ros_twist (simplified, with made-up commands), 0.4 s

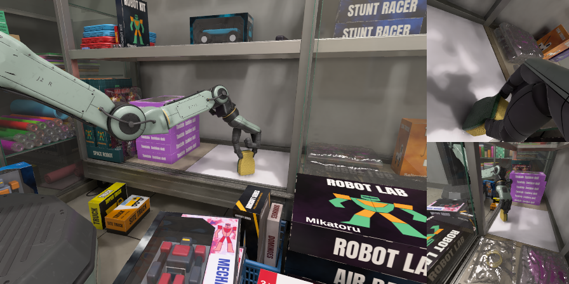R 841 166 295, -1 -14 -99, 100 -9 0, 16, tips 20 32 147, 21 80 148, 8 52 87, -14 49 77. Camera 368 -598 613, 38 88 -29, 92 -40 0

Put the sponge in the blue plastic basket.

twist: {linear: {x: -0.038, y: -0.045, z: 0.072}, angular: {x: 0.09, y: -0.11, z: -0.14}}
gripper: {position: 0.000}
thumb: {thumb_x: -0.002, thumb_y: -0.025, thumb_z: 0.016}
index: {index_x: -0.004, index_y: 0.026, index_z: 0.016}
middle: {middle_x: 0.000, middle_y: 0.000, middle_z: -0.009}
ring: {ring_x: 0.000, ring_y: 0.003, ring_z: -0.011}
